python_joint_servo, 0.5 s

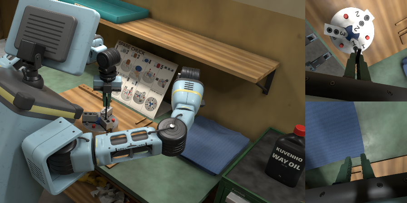R joints 131 42 -83 73 -87 106 -58, 600 -321 162, 0 -1 -100, -100 -1 0, 22. L joints 151 4 -97 91 119 -87 131, 428 -50 186, 2 2 -100, 74 -68 0, 6. Torso joints 355. Base. Camera -377 -901 893, 69 52 -50, 65 -75 11
right.servo_j([2.285, 0.735, -1.447, 1.282, -1.514, 1.846, -1.012])
right.gripper.move(0.022)
left.servo_j([2.639, 0.076, -1.694, 1.589, 2.075, -1.514, 2.288])
left.gripper.move(0.006)
torso.move(0.355)
base.move(0.000, 0.000, 0.000)

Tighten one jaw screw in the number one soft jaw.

right.servo_j([2.284, 0.734, -1.447, 1.281, -1.514, 1.846, -1.013])
left.servo_j([2.574, 0.087, -1.622, 1.597, 2.003, -1.559, 1.877])
left.gripper.move(0.000)
